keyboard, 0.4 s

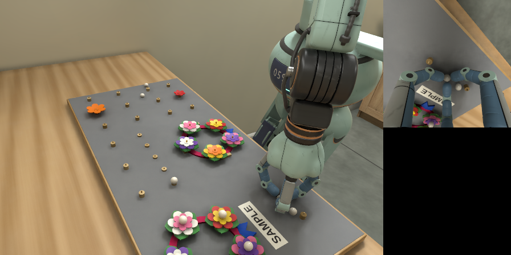R 192 414 381, -1 100 -1, 66 0 -75, 15, tips 0 -15 133, 14 8 133, -14 8 133. Base. Camera 437, 3 56 83, 100 -5 0

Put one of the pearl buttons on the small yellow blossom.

> f4 x6 thumb 0 -2 -1 index -2 -1 -3 middle 2 0 -3
